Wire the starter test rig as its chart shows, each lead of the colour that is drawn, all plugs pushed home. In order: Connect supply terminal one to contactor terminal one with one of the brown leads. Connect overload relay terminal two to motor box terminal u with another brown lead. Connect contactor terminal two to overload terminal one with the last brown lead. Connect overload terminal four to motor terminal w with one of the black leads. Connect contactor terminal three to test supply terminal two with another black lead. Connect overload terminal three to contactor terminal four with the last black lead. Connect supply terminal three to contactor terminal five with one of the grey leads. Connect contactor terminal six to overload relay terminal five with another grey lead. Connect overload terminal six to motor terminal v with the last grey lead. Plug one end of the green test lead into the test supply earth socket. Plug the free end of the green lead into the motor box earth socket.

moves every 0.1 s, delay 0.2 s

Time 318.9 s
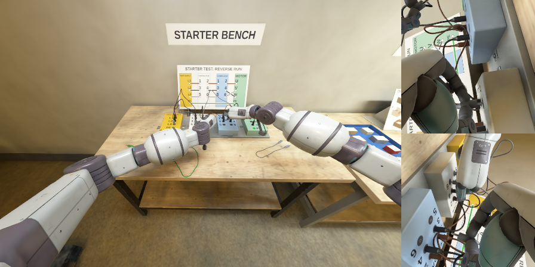C543 R550615419505554584401494510000t522545633i527569635m509556578e641582284 L501632426456542579417514446000t524455633i527429635m509444579e405604311 E500543

L500513499
L500516500500500499500
L499517500
hold
hold
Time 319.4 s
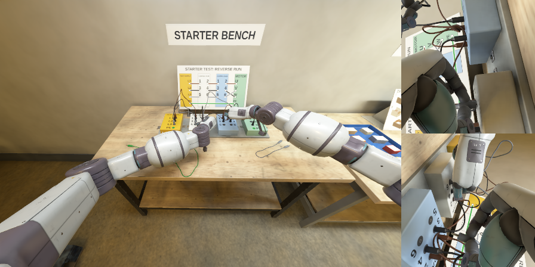C543 R550616419505554584401494510000t522545633i527569635m509556578e641582284 L501635426456542580418517446000t521454632i527430634m509444578e406607310 E500543

hold
L500508500500500501500t507481490i504519489
L500504500500500500500t505486493i503514493e498499500
R500500502 L500502500t502495498i501505498e498498501
L500500500t500501500i499500500
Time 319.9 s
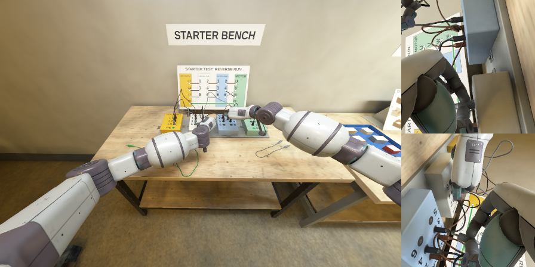C543 R550616419505554584401494510000t522545633i527569635m509556578e641582284 L501635426457542580418518446000t520454632i527430634m509444578e405608310 E500543

hold
L499500500501500501500i499500500
L499499500t501500499i500499499
L500498499t501502499i500497499
L501495497t501507500i499493500m500501504
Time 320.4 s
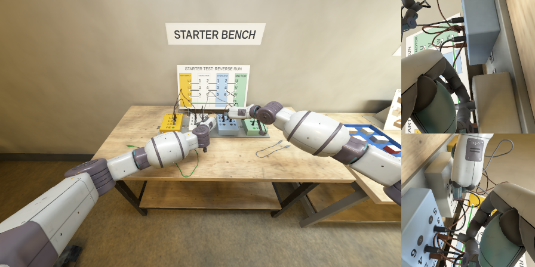C543 R550615419505554584401494510000t522545633i527569635m509556578e641582283 L501634425457542580418518446000t520456633i527428635m509444578e405607309 E500543

L503492494t503509501i499491500m500500507
L507484488499500500500t503506501i499494500m500500507
R499501500500501500500 L509476484499501500500t502502501i499498501m500500508
R496502501501505499500 L504474483498505501500i500500501m500500506e485484504
R492504502503510499500 L495478485496510502500t501500500m500501505
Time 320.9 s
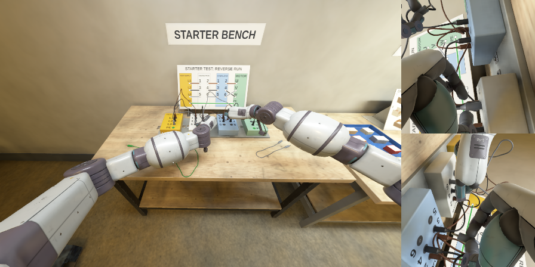C543 R550615419505554584401494510000t522545633i527569635m509556578e642582283 L502631422457542580418518446012t523464633i526419634m509445585e404606309 E500543

R489505504505514499500 L488483490495514502500i500501500
R489505506507517498500 L484489494494516502500m500500502
R489504506507519498500 L483491496494517502500
R490505506507519498500 L483491496494518501500
R491505507507519498500 L484491496494518501500
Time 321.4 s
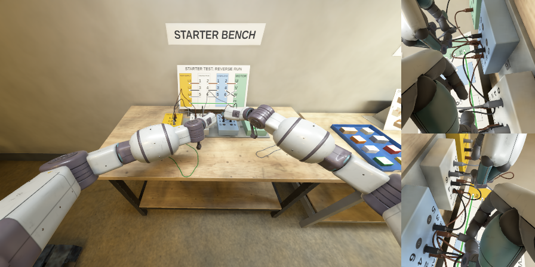C543 R547617421520549585404494526000t522545633i527569635m509556578e634597283 L501621416470545584409512460011t524464633i526420635m509446592e391596310 E500543

R491507507506517498500 L484491496494517501500
R492513508505513499500e466529501 L485492497495515501500
R496518509503507499500e477518500 L487494498495513501500
R499515507502503499500 L492497499497508500500
hold
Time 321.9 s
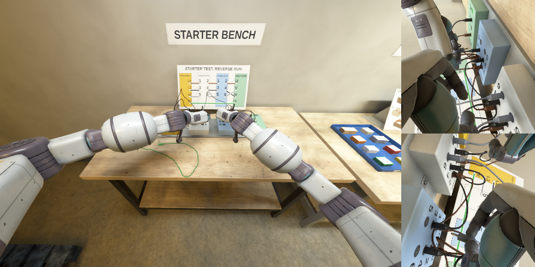C543 R544619424543542580414493550000t522545633i527569635m509556578e614617284 L495617413491551585401508485011t524464633i526420635m509445593e375577308 E500543

L500502500499501500500
hold
hold
hold
hold
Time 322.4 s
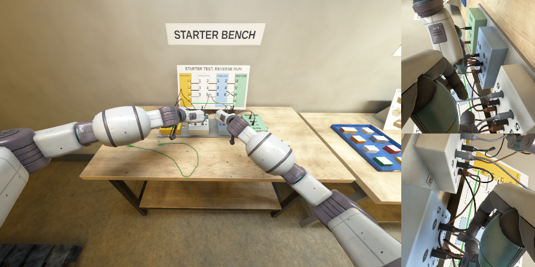C543 R543623426547539579416492553000t522545633i527569635m509556578e611620284 L492615413499554584400507494011t524464633i526420635m509445593e372570308 E500543

hold
R498505499504501499500
R497510499507501498500
R495515498509501497500
R496512499510501497500
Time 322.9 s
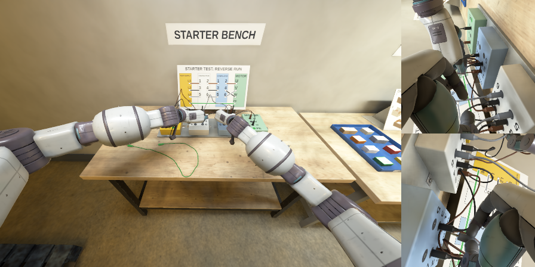C543 R543623426547538580416492553000t522545633i527569635m509556578e610621283 L492615413499554584400507494011t524464633i526420635m509445593e372570308 E500543

R497512498507501498500
R499510499
R500507500
R499508500
R498507497
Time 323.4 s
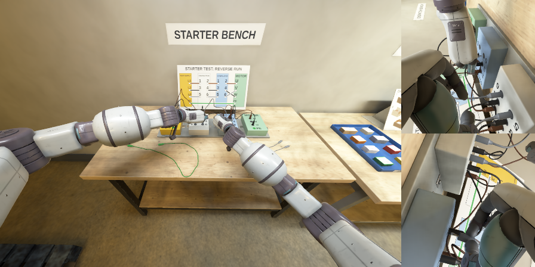C543 R542629426549526583416489553000t522545633i527569635m509556578e604630277 L492615413499554584400507494011t524464633i526420635m509445593e372570308 E500543

R497504495
hold
R499502498
hold
hold
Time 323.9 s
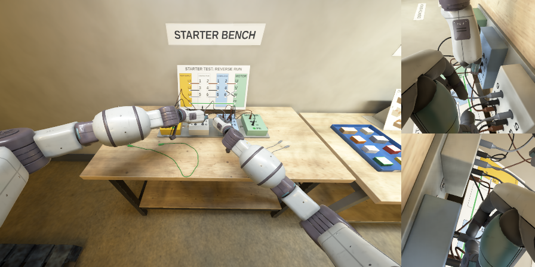C543 R541631425549526583416488553000t521545632i527569635m509556578e603631276 L492616413499554584400507494011t524464633i526420635m509445593e372570308 E500543

hold
R500504499
R500506499500500501500t505518491i504482489m500500501
R501509499t506523488i505478486
R501509500501500501500t506523487i505478485
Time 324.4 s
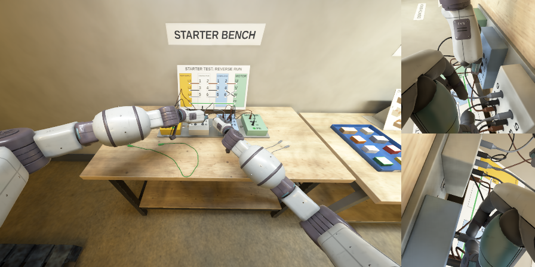C543 R541632424549526583416488553000t521545632i527569635m509556578e603632275 L492616413499554584400507494011t524464633i526420635m509445593e372570308 E500543

R501511500501501501500i505477485
R501514500500501501500m500500499
R502515500
R502514500
R502515501
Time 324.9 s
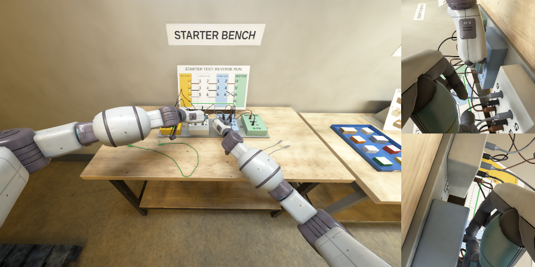C543 R540634424549526583417486554000t520546632i527569635m509556579e601634274 L492616413499554584400507494011t524464633i526420635m509445593e372570308 E500543

R502514501499500500500
hold
hold
R501508501
R501504501500500500500t507517491i504482489
R500502501500500500500t502506498i501493497
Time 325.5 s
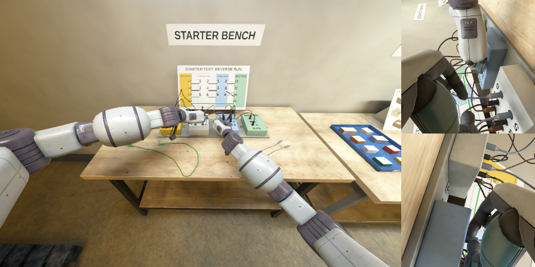C543 R540635425549526583417485553000t518547632i527570635m509556578e600635273 L492616413499554584400507494011t524464633i526420635m509445593e372570309 E500543

R500500500t499500500i500500501
Rt500499500i500501500
R501500501
R501499501t500499499i500501499
R500498499t500497499i500503499
R499496497t502493501i499508500m500499504
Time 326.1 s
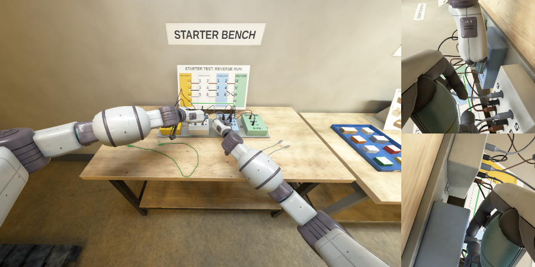C543 R540634423549526583417485554000t518545633i527571636m509556578e600635272 L492615413499554584400507494011t524464633i526420635m509445593e372570308 E500543

R497492494t504498501i500503500m500499506
R493482488t504497501i499503500m500500507
R492472482498499499500t503495501i499504500m500500507e515489505
R500466481495495497500t502495500i499505500m500500507e536472510
R512466483491490495500t502497500m500499506
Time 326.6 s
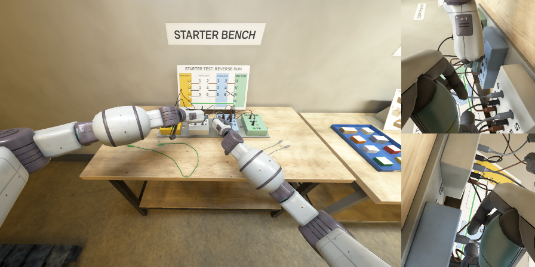C543 R539630421549526583417485554006t521540633i526577635m509555584e601634272 L492615413499554584400507494011t524464633i526420635m509445593e372570308 E500543

R522471487489487494500
R526476489487486494500
R529482490487485494500
R531484490487485494500 L500500499
R533490489487485494500 L505498496500499500500
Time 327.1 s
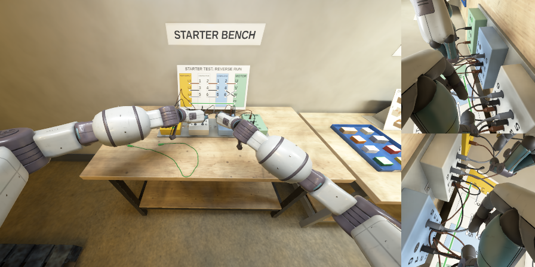C543 R542616414540532586410497543012t524535633i526582636m509554592e625613277 L492615413499554584400507494011t524464633i526420635m509445593e372570308 E500543

R535493489486485494500 L511496493500498500500
R537497489486485494500 L519494488501496500500
R538498489486485494500 L525492485501495501500e514512507
R537499489487485494500 L531492480501495501500e519513510
R537498490487486494500 L533492479502494501500e522515511
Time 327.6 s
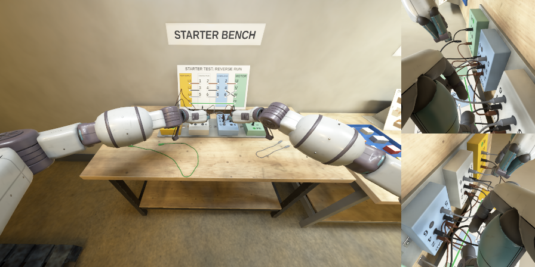C543 R559611407521549585402516515012t524535633i526582636m509554592e648581276 L496614411497554584401507492011t524464633i526420635m509445593e374573309 E500543

R536499490487486494500 L535496477502494501500
R536498490487485494500 L535497477502494501500
R536498490487485494500 L535499477502494501500
R536498491486486494500 L536500477502494500500
R535498491487486494500 L536500477502494500500e537516512
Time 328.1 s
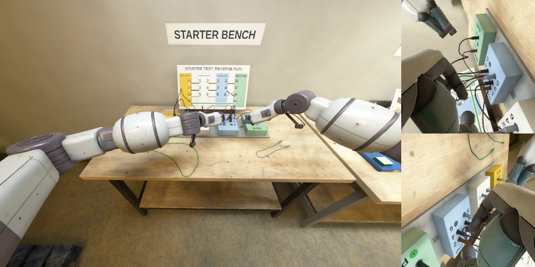C543 R574611401508563578404526489013t524535633i526582636m509554592e655566271 L510611401488552585402506483011t524464633i526420635m509445593e385580314 E500543

R535498491487486493500 L535500477501494501500
R535499490487486493500 L535500477501494501500
R535499490487486493500 L536501477502494501500
R534499491487486493500 L536502477502494501500
R533501491487486493500 L535501478502494501500e545512508
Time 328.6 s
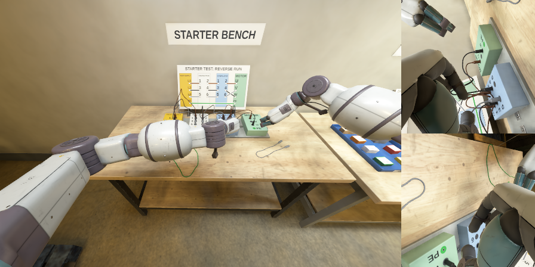C543 R593610395497579561415530457013t524535633i526582636m509554592e654562273 L529611388478549584404505472011t524464633i526420635m509445593e404589319 E500543

R531505492487486493500 L534503478501494501500e544510506
R528510493487486492500 L532506479501494501500e544511504
R523516495487486492500 L530510480502494501500e542513500
R519523496487486492500 L526512483502494501500e538513498
R515528498488486492500 L523514486501495500500e532512497
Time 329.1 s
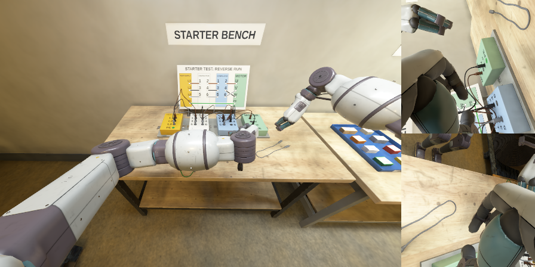C543 R607612389493589544430527433013t524535633i526582636m509554592e650560281 L544612378470547583407505464011t524464633i526420635m509445593e426596322 E500543

R513532499488485492500 L519517488501496500500
R511534499487485492500 L516519490501496501500
R511533499487486492500e474505528 L514519491501496501500
R511534498488486492500 L514521491501496501500
R511533498488486492500e474503525 L513522491501496500500
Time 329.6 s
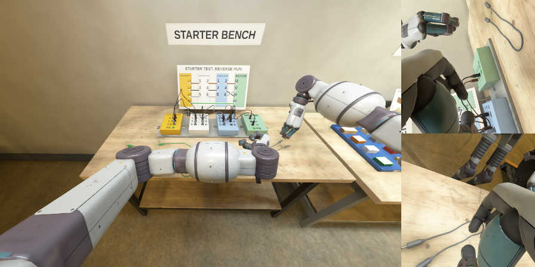C543 R616625386495597523453518413013t524535633i526582636m509554592e640563293 L556619370462545581411505455011t524464633i526420635m509445593e442602320 E500543

R509530498489487493500e475501524 L512521492501497500500
R508525499491490494500e477501520 L510519493501497500500
R505514500495494496500 L506512496
R502506500
hold
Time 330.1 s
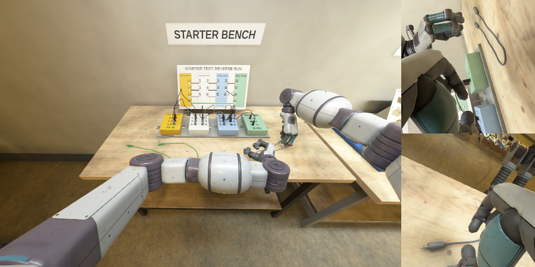C543 R622641384503600501478501403013t524535633i526582636m509554592e628564305 L563630365455543579414505449011t524464633i526420635m509445593e451608316 E500543

hold
hold
hold
hold
L500501501
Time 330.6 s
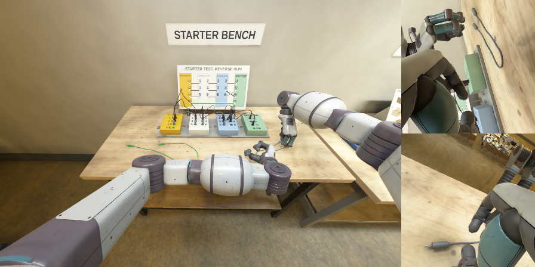C543 R622643384505600499480500402013t524535633i526582636m509554592e627565306 L563631365455543579414505448011t524464633i526420635m509445593e452609316 E500543

hold
hold
hold
R510507502500497500500t500501500i500499500
R520514504500494500500
R523519505500493500500i500499500
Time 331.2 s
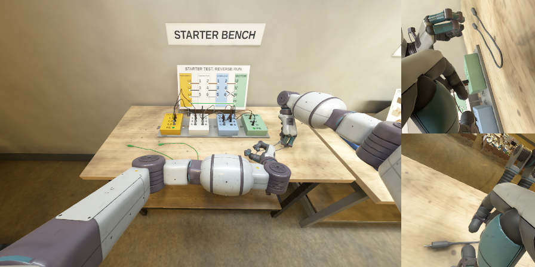C543 R622643384505600499480500402013t524535633i526582636m509554592e627565306 L563632365455543579414505448011t524464633i526420635m509445593e452609316 E500543

R518518505500494500500
R511517503
R504515501500498499500
R501512500
R500509500
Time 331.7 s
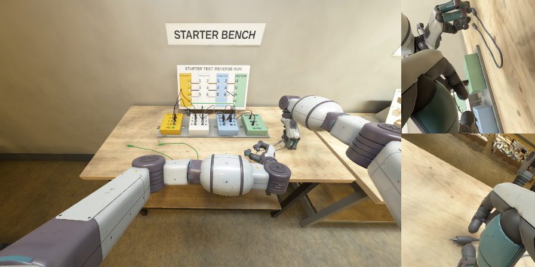C543 R631651386505600499489500401011t524536633i526581635m509554592e622568309 L563632365455543579414505448011t524464633i526420635m509445593e452609316 E500543

hold
hold
hold
L500500501
hold
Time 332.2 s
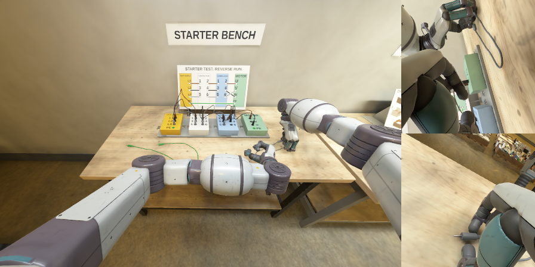C543 R631654386506600499489500401011t524536633i526581635m509554592e621570310 L563631365455543579414505448011t524464633i526420635m509445593e452609316 E500543

Rt500502500i500497500
Rt500504500i501495500
hold
Ri501496500 L500500500
Ri500496501
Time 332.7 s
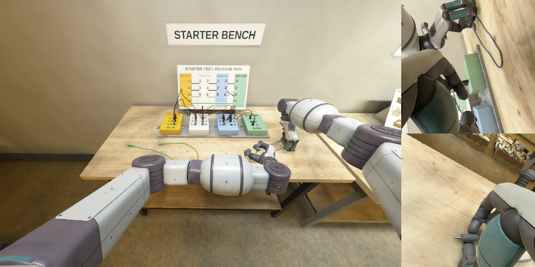C543 R631655386506600499489500401007t524538633i527577635m509554592e621570310 L563631365455543579414505448011t524464633i526420635m509445593e452609316 E500543

Rt500502500i500496501
Rt500503500i500496500
Rt500504500i500498500
Rt500502499i500498499
Rt501505497i501495497m500500496
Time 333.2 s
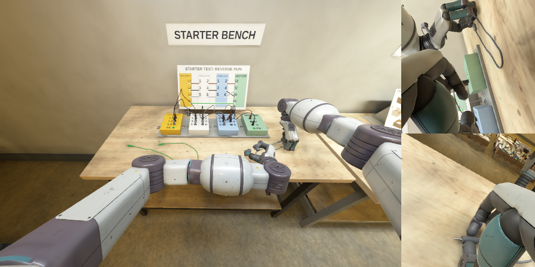C543 R631654386506600499489500401001t524541633i527572635m509554592e621570310 L563631365455543579414505448011t524464633i526420635m509445593e452609316 E500543

Rt501508496i502492496
Rm500500496
Rt500508497i501492497m500500496
Ri501492497m500500496
Rm500500496
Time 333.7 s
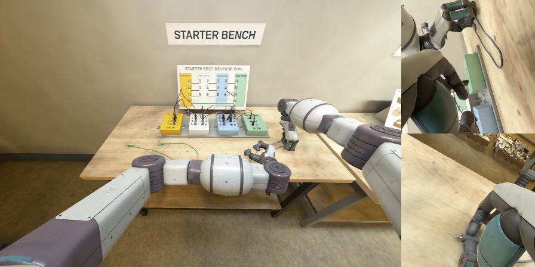C543 R631655386506600499489500401000t525543632i528570634m509554588e621570310 L563631365455543579414505448011t524464633i526420635m509445593e452609316 E500543

Rt501509497i502491496m500500496
hold
R500501500m500500496
hold
hold
